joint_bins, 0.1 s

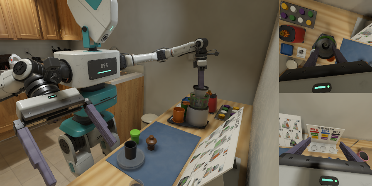R joints 2 78 18 127 -122 70 40, 518 -421 303, 82 -7 -57, -9 -100 0, 128. L joints 100 51 -81 68 -95 102 36, 566 414 261, 11 4 -99, 34 -94 0, 59. Torso joints 388. Base. Camera 750 -573 531, -52 79 -33, 83 55 1

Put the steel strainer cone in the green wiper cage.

128 128 128 128 128 128 128 255 127 128 128 129 128 127 128 124 128 128 128 128
